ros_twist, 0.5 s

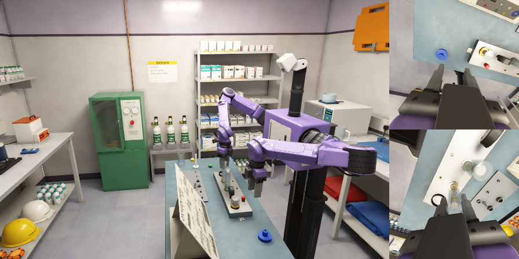R 398 -114 152, 0 0 -100, 81 58 0, 34. L 400 259 213, 1 0 -100, 0 -100 0, 48. Base. Camera 850 1047 792, -22 -92 -32, -97 23 -1

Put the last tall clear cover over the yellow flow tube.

right_twist: {linear: {x: 0.002, y: 0.001, z: 0.001}, angular: {x: 0.01, y: 0.00, z: -2.03}}
right_gripper: {position: 0.024}
left_twist: {linear: {x: 0.000, y: 0.000, z: 0.000}, angular: {x: 0.00, y: 0.00, z: 0.00}}
left_gripper: {position: 0.048}
cmd_vel: {linear: {x: 0.000, y: 0.000}, angular: {z: 0.000}}
